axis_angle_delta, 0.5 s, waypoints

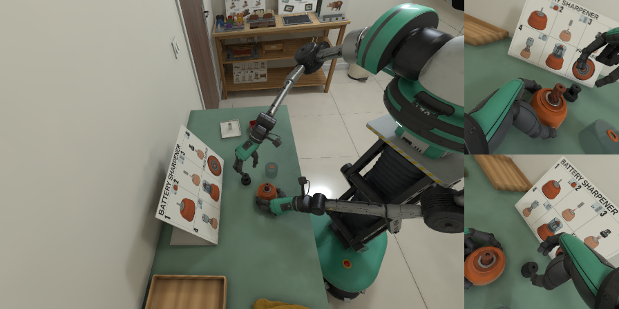R 468 -281 113, 2 8 -100, 100 10 3, 48, tips 15 15 124, 24 78 125, 7 78 125, -10 40 66, -22 38 59. L 428 -174 22, 8 -82 -57, -100 -10 0, 79, tips 16 2 124, 25 -91 126, 6 -93 126, -10 -43 56, -22 -41 51. Base. Camera 666 231 860, -17 -63 -76, -92 37 -10

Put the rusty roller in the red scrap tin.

right position: -4.0 5.0 3.2; rotation: 0.64 -0.09 -0.76 36.4; gripper: 3.8; thumb: 0.0 0.5 0.0; index: 0.0 -0.5 0.0; middle: 0.0 -0.5 0.0; ring: 0.0 0.0 0.0; little: 0.1 0.1 0.0
left position: 0.0 0.0 0.0; rotation: -0.28 0.67 0.68 0.1; gripper: 6.5; thumb: 0.3 -4.5 -0.5; index: -0.2 2.3 -0.1; middle: 0.0 2.1 -0.2; ring: 0.0 0.0 0.0; little: 0.1 0.1 0.1
base: 0.0 0.0 0.0
